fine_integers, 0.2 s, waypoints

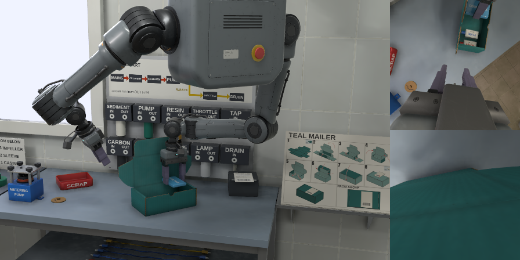R 405 -60 99, 0 0 -100, -2 -100 0, 59. L 468 203 201, -1 -47 -88, -100 2 0, 40. Base. Camera -1215 853 731, 83 -51 -23, -53 -85 1
40452,-5983,9861,31385,-384,50,5946,46795,20297,20149,19260,-19675,4851,3979,0,0,0

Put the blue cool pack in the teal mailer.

40335,-6059,9927,31395,-411,78,5371,46772,20282,20142,19252,-19670,4847,3978,-13,0,1
